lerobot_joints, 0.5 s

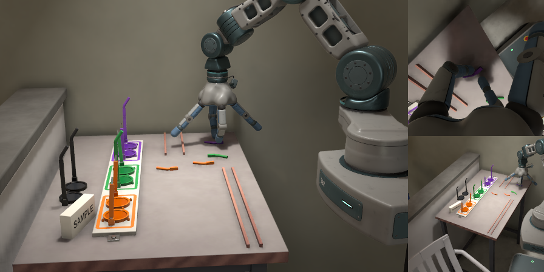R joints 107 -58 35 97 0 48 -139, 287 -473 26, 0 0 -100, 0 100 0, 18, tips 0 -19 157, 124 0 138, 0 19 157, -124 0 138. Torso joints 547. Base. Camera 657 936 494, -22 -93 -31, -97 23 0
{"j1.pos": 106.8, "j2.pos": -57.9, "j3.pos": 35.0, "j4.pos": 97.0, "j5.pos": -0.1, "j6.pos": 48.0, "j7.pos": -139.0, "grip.pos": 12, "thumb_x.pos": 0.0, "thumb_y.pos": -18.6, "thumb_z.pos": 157.3, "index_x.pos": 124.0, "index_y.pos": 0.0, "index_z.pos": 138.2, "middle_x.pos": 0.0, "middle_y.pos": 18.9, "middle_z.pos": 157.0, "ring_x.pos": -124.2, "ring_y.pos": 0.0, "ring_z.pos": 138.0, "t1.pos": 546.5, "forward.pos": 0.0, "left.pos": 0.0, "turn_left.pos": 0.0}

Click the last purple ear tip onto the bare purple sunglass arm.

{"j1.pos": 106.9, "j2.pos": -57.9, "j3.pos": 36.0, "j4.pos": 97.5, "j5.pos": -0.1, "j6.pos": 46.4, "j7.pos": -139.2, "grip.pos": 9, "thumb_x.pos": 0.0, "thumb_y.pos": -14.2, "thumb_z.pos": 157.1, "index_x.pos": 123.6, "index_y.pos": 0.0, "index_z.pos": 138.0, "middle_x.pos": 0.0, "middle_y.pos": 14.8, "middle_z.pos": 157.0, "ring_x.pos": -124.8, "ring_y.pos": 0.0, "ring_z.pos": 137.8, "t1.pos": 546.5, "forward.pos": 0.0, "left.pos": 0.0, "turn_left.pos": 0.0}
